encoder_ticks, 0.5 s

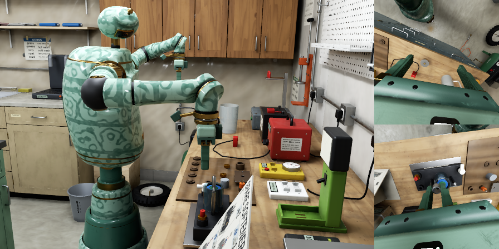R joints 87 89 -82 94 127 -112 44, 368 -557 195, 0 1 -100, 5 100 1, 20. L joints 135 79 -107 130 157 -129 98, 309 341 310, 0 0 -100, 0 100 0, 110. Torso joints 414. Base. Camera 276 -1489 542, 4 97 -24, 100 -4 1
3039,3061,1120,3116,3491,777,2548,20,3581,2948,828,3524,3835,581,3165,110,414,0,0,2048

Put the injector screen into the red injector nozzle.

2972,3054,1100,2931,3441,895,2293,12,3581,2948,828,3524,3835,580,3165,110,414,0,0,2048
